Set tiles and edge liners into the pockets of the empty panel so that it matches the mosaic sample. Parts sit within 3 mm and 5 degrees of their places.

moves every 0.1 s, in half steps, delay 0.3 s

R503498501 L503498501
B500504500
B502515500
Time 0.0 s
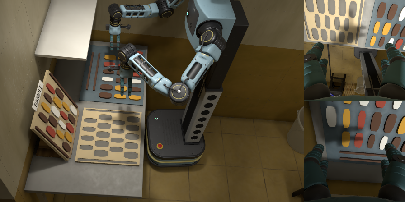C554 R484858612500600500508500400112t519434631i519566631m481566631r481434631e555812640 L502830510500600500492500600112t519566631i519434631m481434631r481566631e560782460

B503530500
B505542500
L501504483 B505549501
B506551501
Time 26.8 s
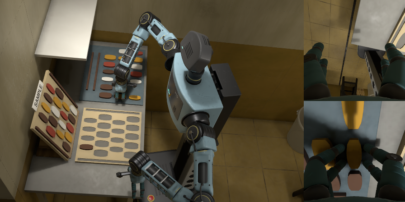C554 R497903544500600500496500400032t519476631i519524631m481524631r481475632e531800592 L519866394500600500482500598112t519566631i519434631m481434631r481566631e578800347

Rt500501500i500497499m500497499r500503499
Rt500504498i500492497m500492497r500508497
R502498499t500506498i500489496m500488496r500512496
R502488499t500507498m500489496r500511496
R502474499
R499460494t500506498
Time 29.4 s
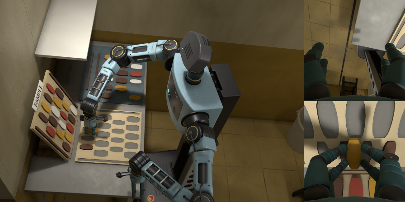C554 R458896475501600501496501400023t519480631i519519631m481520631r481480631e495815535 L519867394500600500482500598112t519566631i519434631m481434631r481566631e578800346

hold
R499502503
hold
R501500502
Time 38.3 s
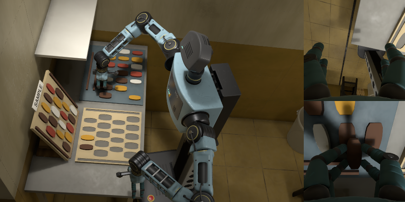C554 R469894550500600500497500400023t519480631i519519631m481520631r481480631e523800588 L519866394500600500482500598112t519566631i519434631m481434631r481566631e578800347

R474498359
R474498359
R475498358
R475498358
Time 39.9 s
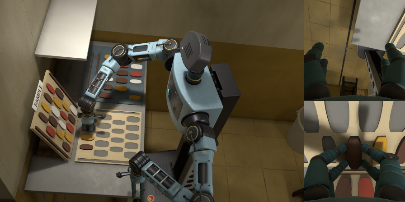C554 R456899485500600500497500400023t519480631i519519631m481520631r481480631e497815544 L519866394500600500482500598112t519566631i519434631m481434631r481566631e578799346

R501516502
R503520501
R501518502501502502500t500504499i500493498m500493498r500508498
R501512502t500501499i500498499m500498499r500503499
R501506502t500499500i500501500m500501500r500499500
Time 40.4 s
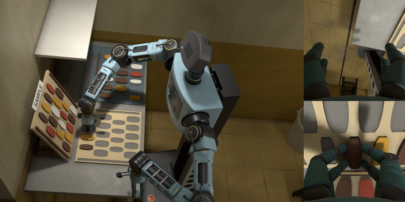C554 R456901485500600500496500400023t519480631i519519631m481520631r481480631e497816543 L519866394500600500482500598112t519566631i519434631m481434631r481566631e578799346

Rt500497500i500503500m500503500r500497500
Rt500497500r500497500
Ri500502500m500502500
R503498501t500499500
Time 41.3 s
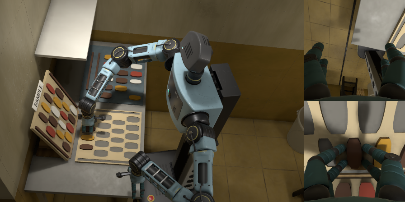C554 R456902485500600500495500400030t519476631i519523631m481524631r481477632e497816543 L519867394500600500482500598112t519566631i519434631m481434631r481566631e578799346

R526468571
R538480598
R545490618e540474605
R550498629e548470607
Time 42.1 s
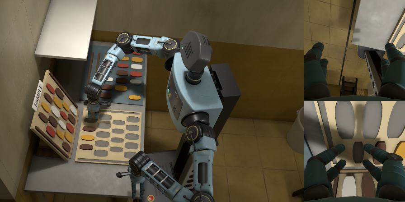C554 R464894507499600500495500400034t519475631i519526631m481525631r481474632e505809568 L519866394500600500482500598112t519566631i519434631m481434631r481566631e578799346

R552500632
R552500632
R552500632
R550498633
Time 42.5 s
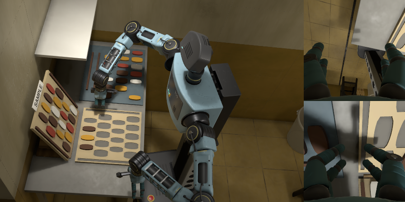C554 R472894528499600500496500400034t519475631i519526631m481525631r481474632e517804583 L519866394500600500482500598112t519566631i519434631m481434631r481566631e578799346

R550498633
R550498633
R551500631
R551500631
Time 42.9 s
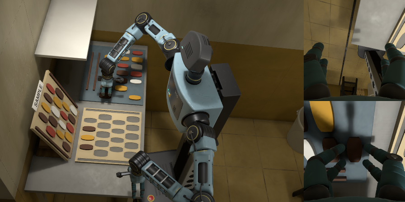C554 R479894550500600500496500400034t519475631i519526631m481525631r481474632e531797593 L519866394500600500482500598112t519566631i519434631m481434631r481566631e578800346

R551498631500500500500
R550498633
R549498632
R550502629
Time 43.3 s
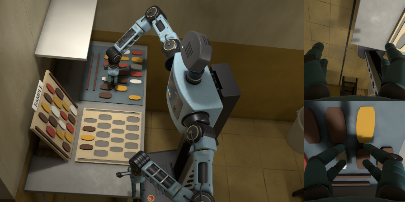C554 R487894571500600500496500400034t519475631i519526631m481525631r481474632e543790597 L519866394500600500482500598112t519566631i519434631m481434631r481566631e578800347

R546508624e534486505
R540514605
R530518580503498501500
R521520550
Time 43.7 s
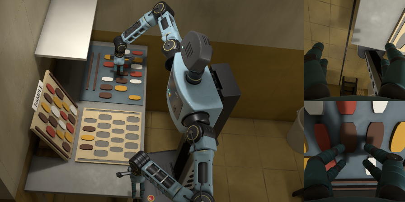C554 R494894592500600499496499400034t519475631i519526631m481525631r481474632e550786598 L519866394500600500482500598112t519566631i519434631m481434631r481566631e578800347

R513518525
R506512510500500500500
hold
hold
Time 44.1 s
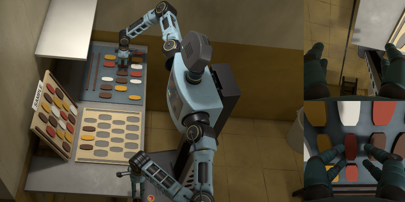C554 R499897605500600500497500400034t519475631i519526631m481525631r481474632e551786599 L519866394500600500482500598112t519566631i519434631m481434631r481566631e578800347

hold
hold
hold
R502498496
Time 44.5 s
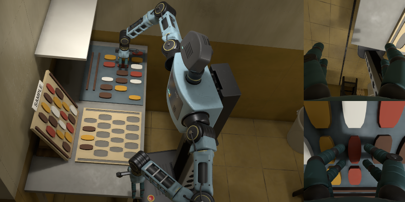C554 R499898606500600500497500400034t519475631i519526631m481525631r481474632e550787598 L519866394500600500482500598112t519566631i519434631m481434631r481566631e578800347

R501498495
hold
hold
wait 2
R502510499
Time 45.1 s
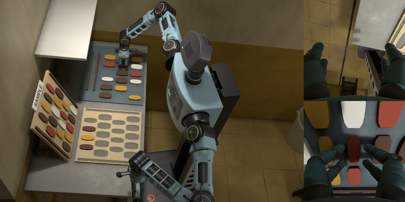C554 R499898605500600500497500400034t519475631i519526631m481525631r481474632e550787598 L519866394500600500482500598112t519566631i519434631m481434631r481566631e578800347

R501522502
R501528502
R501524502
hold
hold
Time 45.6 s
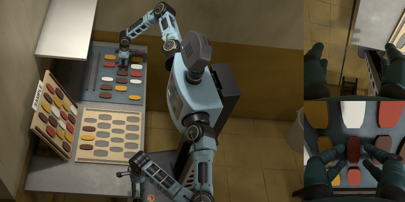C554 R499900605500600500497500400034t519475631i519526631m481525631r481474632e548788598 L519866394500600500482500598112t519566631i519434631m481434631r481566631e578800347

hold
Rt500504501i500494500m500494500r500506500
R502500499
Rt500505500i500494500m500494500r500506500
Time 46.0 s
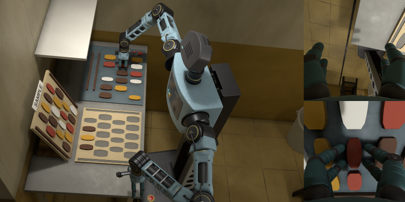C554 R499903606500600500497500400034t519475631i519526631m481525631r481474632e547789598 L519866394500600500482500598112t519566631i519434631m481434631r481566631e578800347

Rt500506500i500494500m500494500r500506500
Rt500502499i500498499m500497499r500503499
Rt500505498i500493497m500492497r500508497
R502498499t500507497i500488496m500488496r500512496
R502486499i500489496m500489496
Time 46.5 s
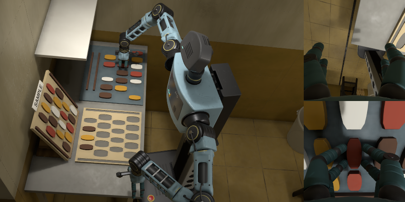C554 R499903606500600500497500400025t519479632i519521632m481520632r481479632e547789598 L519866394500600500482500598112t519566631i519434631m481434631r481566631e578800347

R502474499
R499460491
R495452480i500490497
R484456454
R471464424
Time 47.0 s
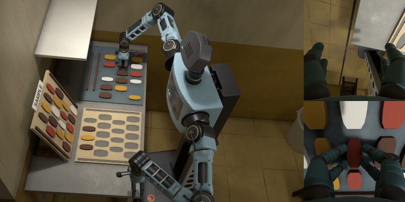C554 R499901606500600500497500400023t519480631i519520631m481520631r481480631e549787598 L519866394500600500482500598112t519566631i519434631m481434631r481566631e578800347

R460478395
R451488376
R446496364500500500500
R445498358
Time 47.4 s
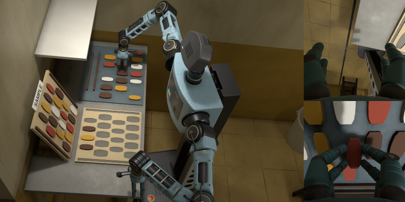C554 R496894598500600500497500400023t519480631i519520631m481520631r481480631e550786598 L520866394500600500482500598112t519566631i519434631m481434631r481566631e578800347

R447498357
R445498358
R444498356e419544470
R445498358e411540460
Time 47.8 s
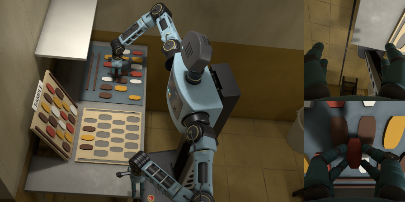C554 R487894576500600500497500400023t519480631i519520631m481520631r481480631e541791597 L519866394500600500482500598112t519566631i519434631m481434631r481566631e578800347

R444498356e407542451
R445498358e407542442
R445498358
R445498358
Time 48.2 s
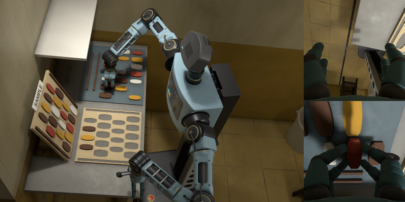C554 R478894553500600500497500400023t519480631i519520631m481520631r481480631e528798591 L519866394500600500482500598112t519566631i519434631m481434631r481566631e578800347

R445498358
R447498357
R446502360
R450508367
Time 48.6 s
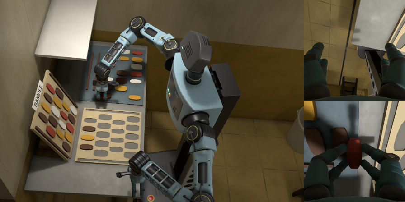C554 R469894530500600501497501400023t519480631i519520631m481520631r481480631e513805579 L519866394500600500482500598112t519566631i519434631m481434631r481566631e578800346

R459516389
R469520414
R482522448e478514443
R491520473
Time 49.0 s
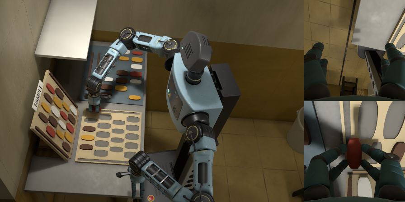C554 R460895508501600501497501400023t519480631i519520631m481520631r481480631e502811562 L519866394500600500482500598112t519566631i519434631m481434631r481566631e578800346

R498514492
hold
hold
hold
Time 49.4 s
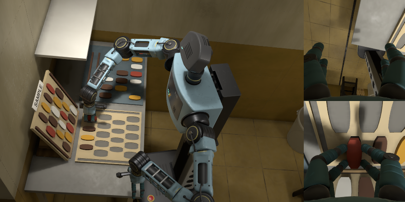C554 R457898499500600500497501400023t519480631i519520631m481520631r481480631e499813555 L519866394500600500482500598112t519566631i519434631m481434631r481566631e578799346

hold
hold
hold
R502498503
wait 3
R502508503
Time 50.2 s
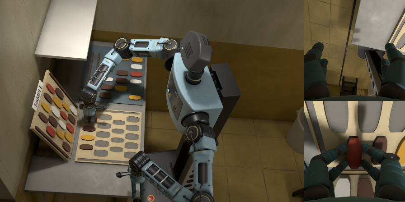C554 R457899499500600500497500400023t519480631i519520631m481520631r481480631e499813555 L519866394500600500482500598112t519566631i519434631m481434631r481566631e578799346

R500516504500498500500
R500520504
R499516503t500504499i500492498m500492497r500509497
R503510501t500501499i500497499m500497499r500503499
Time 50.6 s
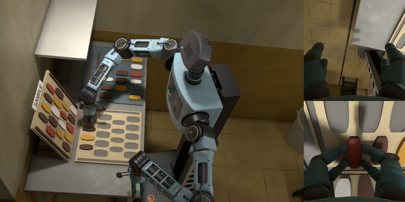C554 R457900499500600500497500400023t519480631i519520631m481520631r481480631e500814555 L519866394500600500482500598112t519566631i519434631m481434631r481566631e578799346

Rt500499500i500501500m500501500r500499500
R503502501t500497500i500503500m500503500r500497500
Rt500497500i500503500r500497500
hold
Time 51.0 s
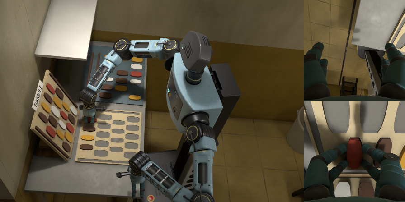C554 R457902499500600500498500400025t519479631i519521631m481521631r481479631e500815554 L519866394500600500482500598112t519566631i519434631m481434631r481566631e578799346

R501498502
R501488502
R502476503t500495500i500506500m500507500r500493500
R503462510t500494500
R505456520i500505500
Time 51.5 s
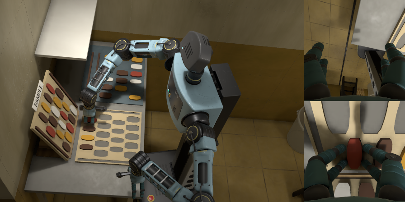C554 R457902499500600500498500400031t519476631i519523631m481523631r481476631e500815554 L519866394500600500482500598112t519566631i519434631m481434631r481566631e578799346

R510460548i500503500
R517468574
R523480605
R527490626
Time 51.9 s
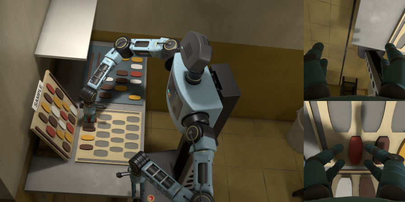C554 R457897501500600500498500400042t519471631i519529631m481529631r481470631e500812559 L519866394500600500482500598112t519566631i519434631m481434631r481566631e578799346

R530496639
R529500641e560466581
R530500643
R530500643
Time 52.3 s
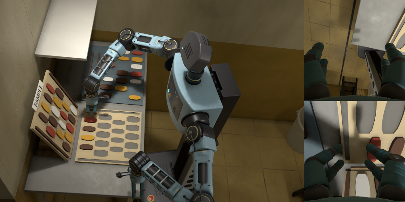C554 R460894518499600500498500400043t519470631i519530631m481530631r481470631e508808573 L519866394500600500482500598112t519566631i519434631m481434631r481566631e578799346

R530498643
R530498643
R530498643
R530498643
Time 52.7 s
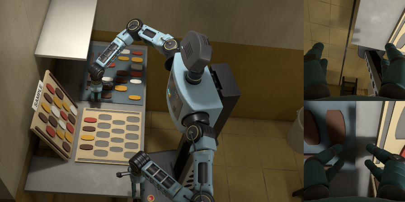C554 R464894541500600500498500400043t519470631i519530631m481530631r481470631e519802585 L519866394500600500482500598112t519566631i519434631m481434631r481566631e578799346

R530498643
R530498643
R529498641
R531500640
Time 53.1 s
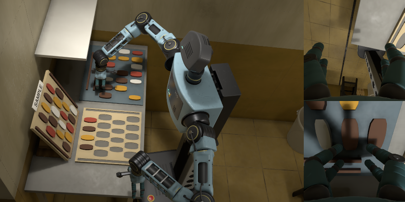C554 R469894564500600500498500400043t519470631i519530631m481530631r481470631e529798592 L519866394500600500482500598112t519566631i519434631m481434631r481566631e578799346

R530502639500502500500
R528508632
R524512614
R519518586
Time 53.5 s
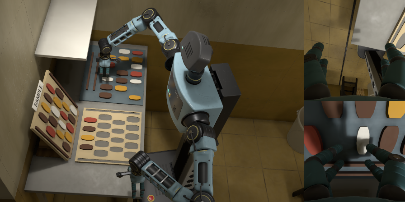C554 R473894587500600500498500400043t519470631i519530631m481530631r481470631e536794595 L519866394500600500482500598112t519566631i519434631m481434631r481566631e578800346

R511518554503500501500
R508518528
hold
hold
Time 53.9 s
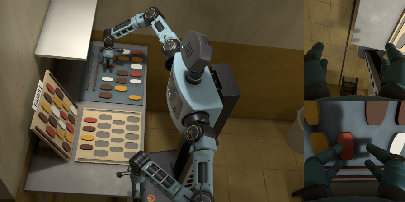C554 R476896604500600499497499400043t519470631i519530631m481530631r481470631e536795595 L519866394500600500482500598112t519566631i519434631m481434631r481566631e578800347

hold
R502500499
hold
hold
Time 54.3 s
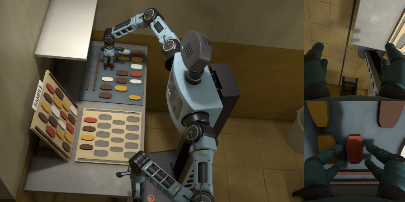C554 R477898607500600500497500400043t519470631i519530631m481530631r481470631e536796595 L519866394500600500482500598112t519566631i519434631m481434631r481566631e578800347

R503512498
R502524496500502500500
R502528496
R502524496
R502514499
hold
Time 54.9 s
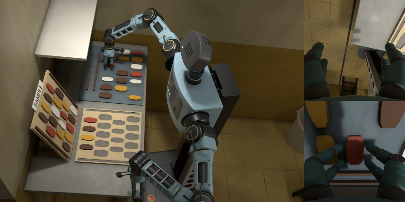C554 R477901607500600500497500400043t519470631i519530631m481530631r481470631e534797594 L519866394500600500482500598112t519566631i519434631m481434631r481566631e578800347

hold
Rt500505501i500495500m500495500r500506500
hold
Rt500505500i500495500m500495500r500506500
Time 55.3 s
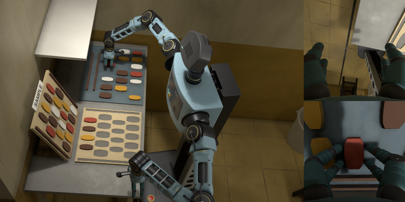C554 R477903606500600500496500400043t519470631i519530631m481530631r481470631e534798593 L519866394500600500482500598112t519566631i519434631m481434631r481566631e578800347

Rt500501500i500495500m500495500r500506500
Rt500502499i500498499m500498499r500502499
Rt500506498i500493498m500493498r500507498
R502496499t500509498i500490497m500489497r500511497
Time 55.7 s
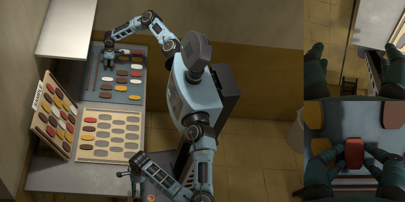C554 R477903606500600500496500400035t519474632i519526631m481526631r481475632e534798593 L519866394500600500482500598112t519566631i519434631m481434631r481566631e578800347

R502486499t500507498r500511497
R502472499i500490497
R502460492i500489497
R501452478
R501454451
